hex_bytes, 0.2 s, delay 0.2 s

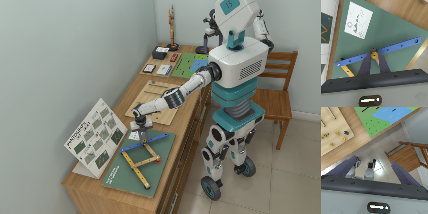R 311 1012 1777, 0 100 0, 85 0 53, 128. L -203 1277 1141, 0 100 0, 98 0 22, 23. Base. Camera 1344, -5 66 75, 100 8 0

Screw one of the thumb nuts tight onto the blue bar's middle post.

8008008008008008000007FF8068027FE813DC6DCD800800800
